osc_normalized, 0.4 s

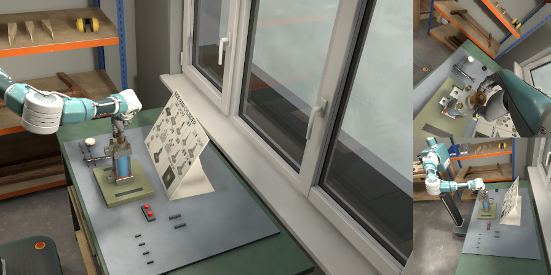R 497 -211 1035, 3 1 -100, -2 100 1, 23, tips 15 27 124, 23 66 126, 6 64 125, -10 43 56, -22 42 51. Base. Camera 210 -1514 1920, 37 74 -56, 91 -41 6

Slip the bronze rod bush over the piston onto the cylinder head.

[0.001, -0.001, 0.013, 0.000, 0.000, 0.000, 0.43, -0.013, -0.102, 0.023, 0.003, 0.071, 0.016, 0.002, 0.040, 0.013, 0.000, 0.000, 0.000, 0.000, 0.000, 0.000, 0.000, 0.000, 0.000]
